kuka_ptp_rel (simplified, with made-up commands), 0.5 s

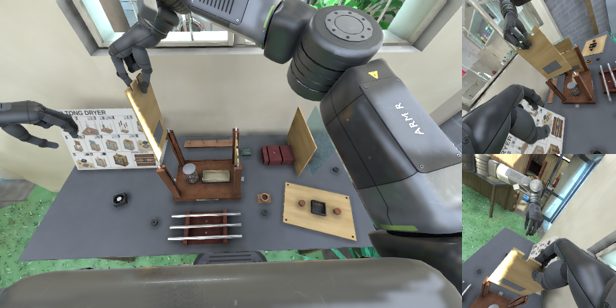R joints 106 -8 -89 49 132 -65 -32, 453 220 473, -15 12 -98, 3 99 12, 1, tips 15 37 124, 24 52 125, 6 53 125, -10 43 56, -22 42 51. L joints 93 94 -87 94 131 -69 -61, 380 450 372, 12 -17 -98, -56 80 -20, 40, tips 15 -19 124, 24 -74 126, 6 -74 125, -10 -40 66, -22 -39 60. Torso joints 371. Base. Head -2 54. Camera 66 2 713, 58 -2 -81, -3 -100 0

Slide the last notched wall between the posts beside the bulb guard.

R: PTP_REL {A1 -1.16, A2 -1.93, A3 0.78, A4 -5.17, A5 0.94, A6 -2.88, A7 -1.88}
R: GRIP(0.0)
R: SET_index({index_x -0.7, index_y -1.4, index_z -0.3})
